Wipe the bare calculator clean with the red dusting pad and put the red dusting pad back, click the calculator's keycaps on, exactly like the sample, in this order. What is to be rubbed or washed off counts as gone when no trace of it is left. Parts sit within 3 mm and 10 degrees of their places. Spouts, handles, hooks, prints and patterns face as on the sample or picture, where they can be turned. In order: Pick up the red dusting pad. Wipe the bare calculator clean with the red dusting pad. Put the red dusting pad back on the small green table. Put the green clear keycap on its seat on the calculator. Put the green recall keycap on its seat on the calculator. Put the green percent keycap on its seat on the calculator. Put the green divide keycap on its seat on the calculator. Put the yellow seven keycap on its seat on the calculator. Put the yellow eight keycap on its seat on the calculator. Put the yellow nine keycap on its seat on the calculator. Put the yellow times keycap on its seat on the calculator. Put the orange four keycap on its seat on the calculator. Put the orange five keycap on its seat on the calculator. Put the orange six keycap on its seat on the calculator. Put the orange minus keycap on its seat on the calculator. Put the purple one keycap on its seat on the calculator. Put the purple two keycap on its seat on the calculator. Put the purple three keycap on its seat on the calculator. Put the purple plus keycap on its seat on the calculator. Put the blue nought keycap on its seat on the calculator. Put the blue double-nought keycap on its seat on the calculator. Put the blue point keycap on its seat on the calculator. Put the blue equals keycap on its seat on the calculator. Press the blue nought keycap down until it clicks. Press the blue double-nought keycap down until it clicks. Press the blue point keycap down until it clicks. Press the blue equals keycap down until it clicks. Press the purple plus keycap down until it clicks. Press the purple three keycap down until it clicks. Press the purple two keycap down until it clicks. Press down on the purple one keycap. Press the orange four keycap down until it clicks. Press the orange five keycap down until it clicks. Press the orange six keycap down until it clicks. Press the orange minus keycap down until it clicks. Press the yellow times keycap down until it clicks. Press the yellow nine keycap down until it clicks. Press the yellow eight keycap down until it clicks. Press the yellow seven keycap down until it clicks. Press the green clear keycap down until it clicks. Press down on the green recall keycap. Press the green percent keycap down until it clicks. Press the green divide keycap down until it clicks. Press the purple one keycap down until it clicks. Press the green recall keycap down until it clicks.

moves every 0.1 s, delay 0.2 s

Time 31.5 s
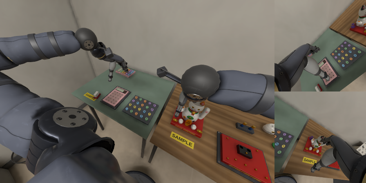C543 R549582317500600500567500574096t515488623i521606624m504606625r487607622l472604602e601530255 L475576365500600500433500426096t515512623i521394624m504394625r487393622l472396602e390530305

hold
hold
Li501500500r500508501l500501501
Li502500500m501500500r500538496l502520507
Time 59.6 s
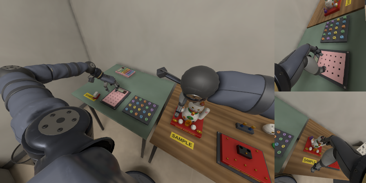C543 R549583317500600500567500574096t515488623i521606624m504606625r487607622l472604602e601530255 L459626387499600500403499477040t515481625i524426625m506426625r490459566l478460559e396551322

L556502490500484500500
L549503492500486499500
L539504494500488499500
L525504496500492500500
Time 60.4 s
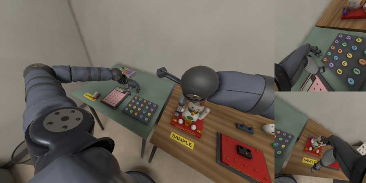C543 R549583317500600500567500574096t515488623i521606624m504606625r487607622l472604602e601530255 L494628381500600500416500446040t515481625i524426625m506426625r490459566l478460559e406556333

hold
Li500499500
Lt500503500i499495501m500504498
Lt500513501i497485502m499517488
Lt500523500i495476500m499530468
Lt500527498i494475498m500525458
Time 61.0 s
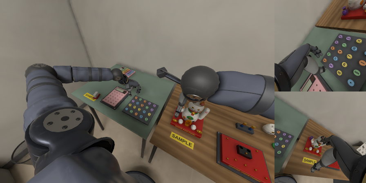C543 R549583317500600500567500574096t515488623i521606624m504606625r487607622l472604602e601530255 L495628381500600500416500446041t515482625i523423626m506428624r490459566l478460559e406557333

Lt500520498i494483497m501513463
Lm501502484
Li498498499m501502493
Lm500500497
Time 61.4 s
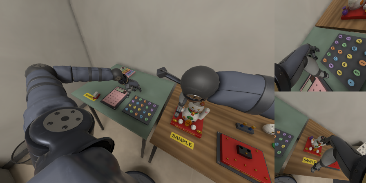C543 R549583317500600500567500574096t515488623i521606624m504606625r487607622l472604602e601530255 L495628381500600500416500446069t515510623i516395624m506456579r490459566l478460559e406557333

Lm500500496
hold
hold
hold
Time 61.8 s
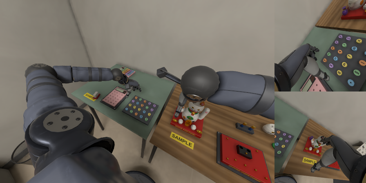C543 R549583317500600500567500574096t515488623i521606624m504606625r487607622l472604602e601530255 L495628381500600500416500446070t515512623i515396624m506456574r490459566l478460559e406557333

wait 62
L502500498500496500500t501491501i500504501
L505501496500493500500t501483501i500512501
L507501493500490500500t500484501i500512501
L509501493500488500500t500487500
L510501492500487500500t500486500i500508499
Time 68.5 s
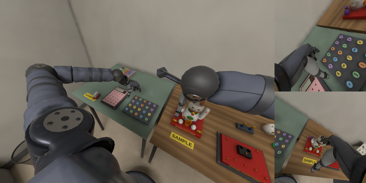C543 R549583317500600500567500574096t515488623i521606624m504606625r487607622l472604602e601530255 L496628380500600500420500440054t516500624i515405626m506456574r490459566l478460559e406557334

L509502492501487500500t500486500i500510499
L509502492501487500500t500487500i500510500
L510502493500487500500t500490500i500512500
L510501493500487500500t500492500i500512500e510503509
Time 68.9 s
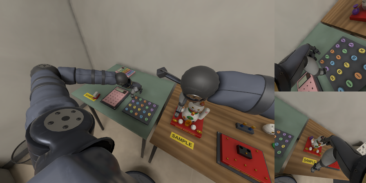C543 R549583317500600500567500574096t515488623i521606624m504606625r487607622l472604602e601530255 L500629376500600501433501426032t515484624i515417625m506456574r490459566l478460559e409559336

L510501492500487500500t500493500i500512500e511503509
L510501492501487500500t500499500i500503500e512506509
L509503492500487500500t501490498i501511498m500500498r500500498l501500498e513507509
L509503492500487500500t500500499i500502500m500500501r500501500l501501500e516506510
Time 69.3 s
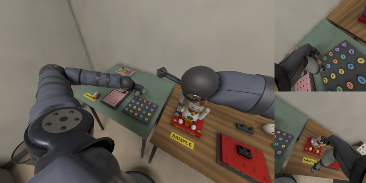C543 R549583317500600500567500574096t515488623i521606624m504606625r487607622l472604602e601530255 L504629373501600501449501414016t515474624i515430625m506456574r490459566l478460559e414561340

L509503492500487500500t501491498i501511498m500500499r500500499l501500499
L509503493500487500500t499503501i499498501m500500501r500500501l500500501
L509503492500487500500t500495499i500506498m500500499r500500499l500499500
L510503492501487500500t499504501i499496501m500500501r500500501l500500501
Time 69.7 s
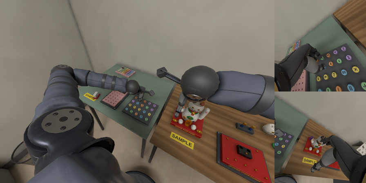C543 R549583317500600500567500574096t515488623i521606624m504606625r487607622l472604602e601530255 L508631370501600501468502405007t516469623i516437624m506457573r490460565l479461559e422564345

L509504493501487500500
L509504493500487500500
L509504493500487501500t500502501
L509505493500488501500
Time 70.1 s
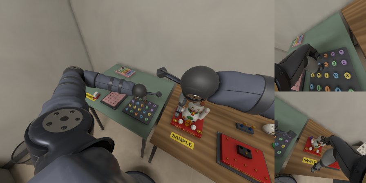C543 R549583317500600500567500574096t515488623i521606624m504606625r487607622l472604602e601530255 L512632367501600502487503401011t515471624i515435625m506457574r490460566l479461560e431569348

L509505493500488500500
L508506493500487500500
L507507494500487500500
L505507495501489500500
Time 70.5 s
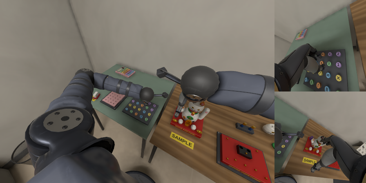C543 R549583317500600500567500574096t515488623i521606624m504606625r487607622l472604602e601530255 L516635364500600502507502400012t515473625i515434625m506457574r490460566l479461560e440573351

L503507497501492500500e513504502
L502505498500495500500
L501504500500497500500
L500507500
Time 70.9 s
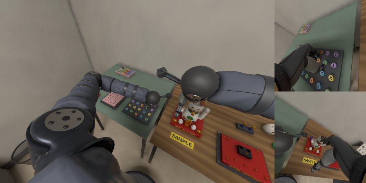C543 R549583317500600500567500574096t515488623i521606624m504606625r487607622l472604602e601530255 L518638362500600503522503402012t515473625i515434625m506456574r490460566l479461560e446576351

L500510499
L500511499
L500509500
L500507500
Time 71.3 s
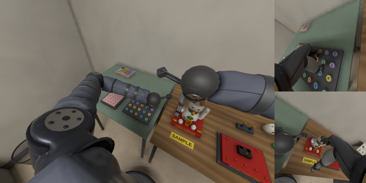C543 R549583317500600500567500574096t515488623i521606624m504606625r487607622l472604602e601530255 L518641362500600503524503403012t515473625i515434625m506457574r490460566l479461560e447578351

L500505500
hold
hold
hold
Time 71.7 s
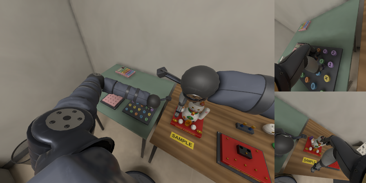C543 R549583317500600500567500574096t515488623i521606624m504606625r487607622l472604602e601530255 L519643362500600503523503403012t515472624i515434625m506457574r490460566l479461560e447578351

L499501500t500495500i500505500
L499500500500499500500
Lt500494500i500505500
Lt500495500i500505500
L500500500t501496499i501504499
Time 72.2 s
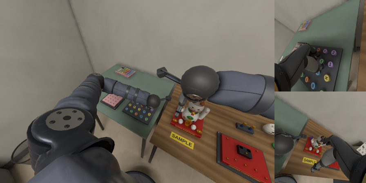C543 R549583317500600500567500574096t515488623i521606624m504606625r487607622l472604602e601530255 L518643362500600503524503403006t515469625i515438626m506457574r490460566l479461560e447578351

L500499500t501491497i502509497m500500497r500500498l500500498
L500495500t501486495i502514495r500500497
L500490500m500500497l501500497
L500488500t501485495i502514495m500500497r500500497
L499487500500501500500m500500497r500500497l501499497
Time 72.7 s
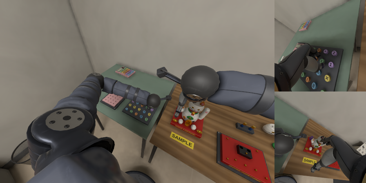C543 R549583317500600500567500574096t515488623i521606624m504606625r487607622l472604602e601530255 L518641362500600503524503403004t515467624i515440625m506456572r490460563l479461558e447578351

L493487504500507500500t502486496m500500497
L486488510500515500500m500500497r500500497l500500498
L477492515500518500500m500500497l500500498
L471497517500518500500m500500497r500499497l500500498
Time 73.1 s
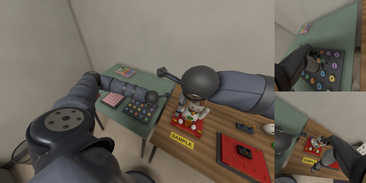C543 R549583317500600500567500574096t515488623i521606624m504606625r487607622l472604602e600530255 L515636364500600503513503401004t515467624i516440625m506456568r490460560l479460555e439573350

L469500518500518500500
L469500519500518500500m500500497r500499498l500499498
L469500520500519500500
L469500520500519500500
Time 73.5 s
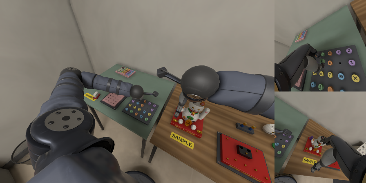C543 R549583317500600500567500574096t515488623i521606624m504606625r487607622l472604602e601530255 L502635372500600503485503401004t515467624i516440625m507456565r490459558l479460552e420565343

L469500519500518500500m500499499r500499499l500499499
L469500519500518500500
L470500519500518499500
L470500519499518499500r499499499
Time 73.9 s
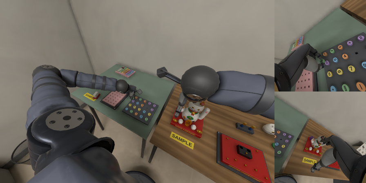C543 R549583317500600500567500574096t515488623i521606624m504606625r487607622l472604602e601530255 L488635381501600503458503409005t515467624i516440625m507455563r490458556l478458551e406557334

L471500518500518500500
L472500518500517500500
L474499517500516500500
L476499516501515500500
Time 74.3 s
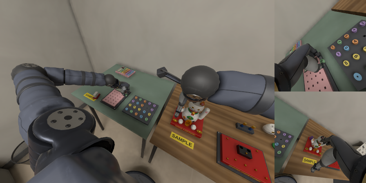C543 R549583317500600500567500574096t515488623i521606624m504606625r487607622l472604602e601530255 L475635389502600501436502424005t515467624i516440625m507455563r490457556l478458551e400553327

L477500515500515500500
L476500515500515500500
L475500515500516500500
L475500516500517500500
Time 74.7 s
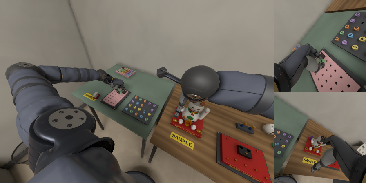C543 R549583317500600500567500574096t515488623i521606624m504606625r487607622l472604602e601530255 L464635396502600501420502440005t515467624i516440625m507455563r490457556l478458551e399552327

L476500516500518500500
L481503512500519500500
L488507508501519499500
L494508505501513499500
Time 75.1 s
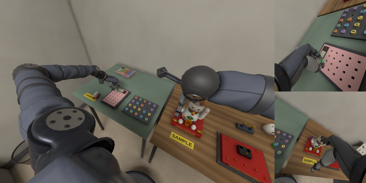C543 R549583317500600500567500574096t515488623i521606624m504606625r487607622l472604602e601530255 L454636402502600501407502463005t515467624i516440625m507455563r490457556l478458551e402555330

L497508502500506500500
L499506500500502501500
L500503499500501501500
hold
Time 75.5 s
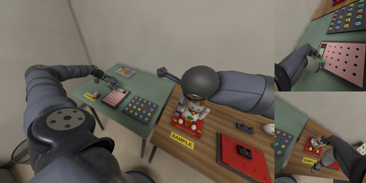C543 R549583317500600500567500574096t515488623i521606624m504606625r487607622l472604602e601530255 L452639404503600501403503475005t515467624i516440625m507455563r490457556l478458551e405558333

hold
L500500500
L500501500
L500503500
L500505500
hold
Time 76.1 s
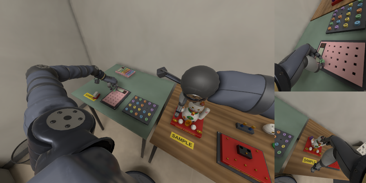C543 R549583317500600500567500574096t515488623i521606624m504606625r487607622l472604602e601530255 L452640404503600501403503475005t515467624i516440625m507455563r490457556l478458551e406558333

hold
hold
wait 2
L501499500
hold
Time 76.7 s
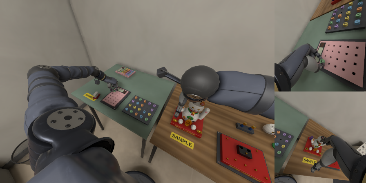C543 R549583317500600500567500574096t515488623i521606624m504606625r487607622l472604602e601530255 L452641404503600501403503475005t515467624i516440625m507455563r490457556l478458551e406558334

hold
L500500499t502489497i502510497
L500501499t500496499i500504499
Lt500501500i500499500
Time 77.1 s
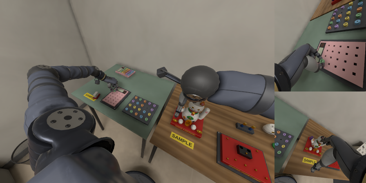C543 R549583317500600500567500574096t515488623i521606624m504606625r487607622l472604602e601530255 L452641404503600501403503475005t515467624i516440625m507455563r490457556l478458551e406558334

Lt500502500i500498500
L500496500t500503500i500497500
L501491499500498500500t500504500i500497500
L505489493500488500500t500503500
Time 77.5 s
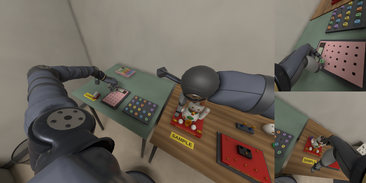C543 R549583317500600500567500574096t515488623i521606624m504606625r487607622l472604602e601530255 L452641404503600501403503475008t515470624i516438626m507455563r490457556l478458551e406558334

L510490485500478500500i499498500m500502503r500500503l500502504
L514493480500477500500m500502505r500501503l500501503
L516497478500481500500m500501508r500502507l501502506
L517500477500484500500r500501503l501500503
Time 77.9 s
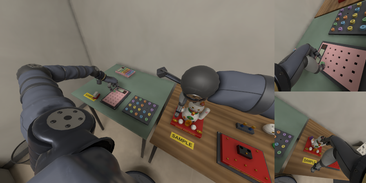C543 R549583317500600500567500574096t515488623i521606624m504606625r487607622l472604602e601530255 L455637400502600501411502455012t515473624i515435626m507456564r490458557l478459553e400553327

L517500478500485500500m500500504l500500503
L515500480500486500500m500500502r500500502l500500502
L514500482500487499500m500500502
L513499482500488499500m499500502
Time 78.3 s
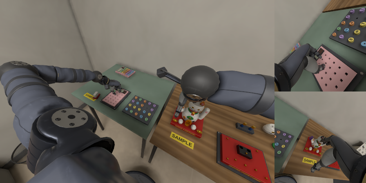C543 R549583317500600500567500574096t515488623i521606624m504606625r487607622l472604602e601530255 L462637390501600502424502435012t515473624i515434626m507457571r490459561l478460557e397548323

L513500482499488500500m499500502r500500502l501500501
L515500480499485500500m500499502r500500502
L519500476500482500500m500499501
L522500473501480500500r500500501l500501501
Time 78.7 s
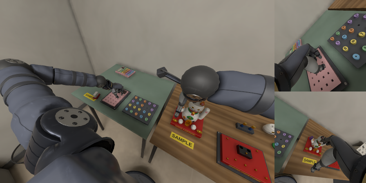C543 R549583317500600500567500574096t515488623i521606624m504606625r487607622l472604602e601530255 L468637382502600501438502422012t515473624i515434626m506457573r490459564l478460558e396547322

L525500468500477500500r500501501
L529499463500473500500
L529499463500471500500
L527500465500471500500
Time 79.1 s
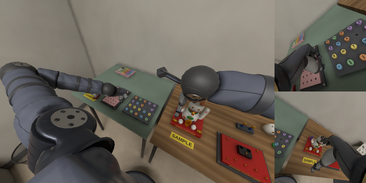C543 R549583317500600500567500574096t515488623i521606624m504606625r487607622l472604602e601530255 L478637368501600502466502406012t515473624i515434626m506456574r490460566l478461560e401554328

L520504472500471501500e541529533
L513509481499472501500
L508510491500480501500
L503512496500490501500
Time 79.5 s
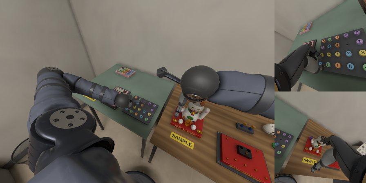C543 R549583317500600500567500574096t515488623i521606624m504606625r487607622l472604602e601530255 L489637355501600503509503400012t515473624i515434626m506456574r490460566l478461560e417566341

L500511498
L500510499499499500500
L500506500
hold
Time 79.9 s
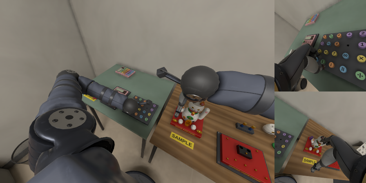C543 R549583317500600500567500574096t515488623i521606624m504606625r487607622l472604602e601530255 L490642353500600503523503403012t515473624i515434626m506456574r490460566l478461560e422570343

hold
L500500500
hold
hold
Lt501495500i501506500
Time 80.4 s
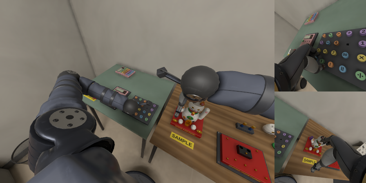C543 R549583317500600500567500574096t515488623i521606624m504606625r487607622l472604602e601530255 L490643353500600503524503403012t515473624i515434626m506456574r490460566l478461560e422570343

L500500499500499500500
Lt500495500i500506500
Lt500495500i500504500
L500500500t500497499i501505498
L500499500t501492497i502510496m500500498r500499498l501499498
L500495500t501487495i502515494m500500497r500500497
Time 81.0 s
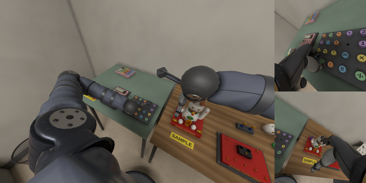C543 R549583317500600500567500574096t515488623i521606624m504606625r487607622l472604602e601530255 L490643353500600503524503403006t515468625i515439626m506456574r490460566l478461560e422570343

L500490500t501486495i502514495l501499497
L500488499i502513496m500500497r500500497
L499487500500501500500m500500497r500500497l501500498
L496487505500508500500m500500497l500500498
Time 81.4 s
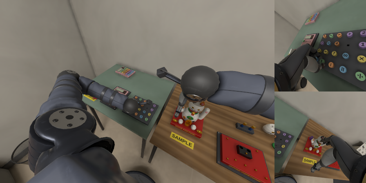C543 R549583317500600500567500574096t515488623i521606624m504606625r487607622l472604602e601530255 L490640353500600503525503403005t515468624i516440625m506456571r490460563l479460557e421569343

L493488511500515500500m500500497r500500497l500500498
L488492516500518500500
L485497520500518500500m500500497r500499497l500499498
L485500521500518500500
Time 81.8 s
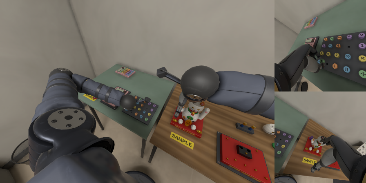C543 R549583317500600500567500574096t515488623i521606624m504606625r487607622l472604602e601530255 L488635356500600503509503400005t515468624i516440625m506456568r490460560l479460555e412562338

L485500521500518500500m500500497r500499498l500499498
L485500522500518499500
L485500522500518499500m500499497r500499498l500499498
L485500521500519500500
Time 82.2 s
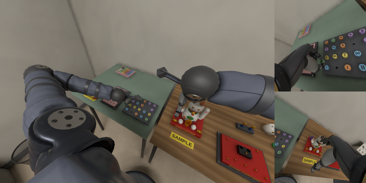C543 R549583317500600500567500574096t515488623i521606624m504606625r487607622l472604602e601530255 L481635366500600502482502402005t515468624i516440625m506456565r490459558l478459553e401554329

L485500522500519500500
L485500522500518499500r499498499
L485500521500518499500
L486499521501518500500
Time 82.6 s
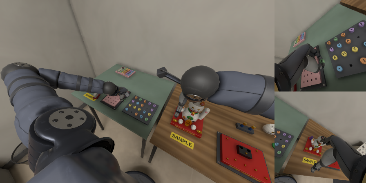C543 R549583317500600500567500574096t515488623i521606624m504606625r487607622l472604602e601530255 L474635375501600502455502411005t515468624i516440625m507455563r490458556l478458551e397550323

L486499521501518500500
L487499519500516500500
L488500517500515500500
L489500516500515500500
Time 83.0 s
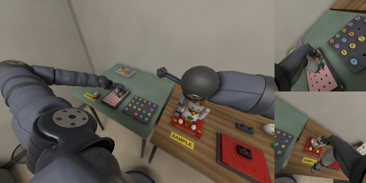C543 R549583317500600500567500574096t515488623i521606624m504606625r487607622l472604602e601530255 L468635385502600502433502426005t515468624i516440625m507455563r489457555l478458551e397547323

L488500517500515500500
L488500518500516500500
L488500518501517500500
L489500517501518500500
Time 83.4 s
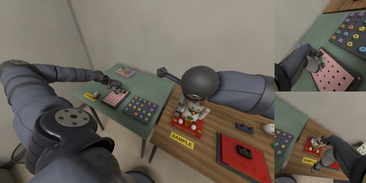C543 R549583317500600500567500574096t515488623i521606624m504606625r487607622l472604602e601530255 L462635393502600501418502443005t515468624i516440625m507455563r489457555l478458551e398550326

L492503514500519499500
L495507509500519500500
L497509504500513500500
L499508502500506500500
